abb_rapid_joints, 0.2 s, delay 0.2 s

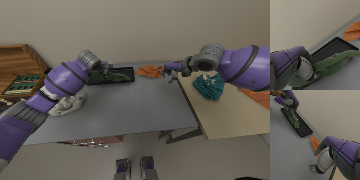R joints 87 70 -76 121 59 -54 32, 469 -215 962, 0 0 -100, 91 42 0, 19, tips 15 23 124, 15 71 125, 6 44 75, -10 40 66. L joints 67 33 -50 96 28 -77 46, 581 139 907, 1 0 -100, -100 0 -1, 2, tips 15 -34 124, 21 -52 125, 4 -49 124, -13 -48 122. Torso joints 465. Base. Head -5 55. Camera 143 -6 1341, 57 -5 -82, -9 -100 0
T_ROB_R: MoveAbsJ [86.7,70.2,-75.7,121.3,59.3,-53.5,32.0], vmax, fine, tool0;
T_ROB_R: g_MoveTo 19.0;
T_ROB_R: Set_thumb [14.9,23.2,124.5];
T_ROB_R: Set_index [15.4,70.6,125.3];
T_ROB_R: Set_middle [6.4,43.8,74.6];
T_ROB_R: Set_ring [-10.0,40.2,66.2];
T_ROB_L: MoveAbsJ [67.0,32.8,-49.9,96.5,27.6,-76.8,46.1], vmax, fine, tool0;
T_ROB_L: g_MoveTo 1.8;
T_ROB_L: Set_thumb [15.2,-34.0,123.7];
T_ROB_L: Set_index [21.0,-52.4,125.4];
T_ROB_L: Set_middle [3.9,-49.2,123.9];
T_ROB_L: Set_ring [-13.0,-47.5,121.7];
Set_torso [464.7];
Set_base [0.0,0.0,0.0];
Set_head [-4.9,54.9];

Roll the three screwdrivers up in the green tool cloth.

T_ROB_R: MoveAbsJ [86.7,70.1,-75.6,121.3,59.3,-53.6,32.1], vmax, fine, tool0;
T_ROB_R: g_MoveTo 19.2;
T_ROB_R: Set_thumb [15.1,23.0,124.5];
T_ROB_R: Set_index [15.4,70.8,125.2];
T_ROB_R: Set_middle [6.3,44.0,74.6];
T_ROB_R: Set_ring [-9.5,40.2,65.6];
T_ROB_L: MoveAbsJ [61.7,33.4,-53.5,112.3,21.7,-86.2,56.4], vmax, fine, tool0;
T_ROB_L: g_MoveTo 0.5;
T_ROB_L: Set_thumb [16.4,-43.5,120.9];
T_ROB_L: Set_index [20.4,-45.9,123.0];
T_ROB_L: Set_middle [4.6,-47.4,123.6];
T_ROB_L: Set_ring [-12.6,-47.6,121.8];
